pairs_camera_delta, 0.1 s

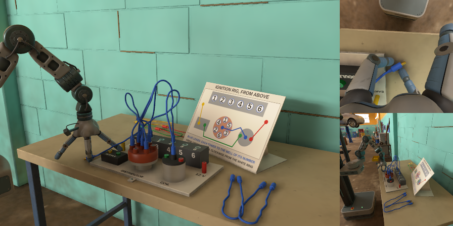R -325 175 1340, 5 96 27, -23 -26 94, 25, tips 0 -22 157, 124 0 138, 0 22 157, -124 0 138. Base. Camera 529, -2 -96 -27

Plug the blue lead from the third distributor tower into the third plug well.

position x=+0 y=+1 z=+0 index index_x=+0 index_y=+0 index_z=+0 middle middle_x=+0 middle_y=+0 middle_z=+0 ring ring_x=+0 ring_y=+0 ring_z=+0 | base forward=+0 left=+0 turn_left=+0.0
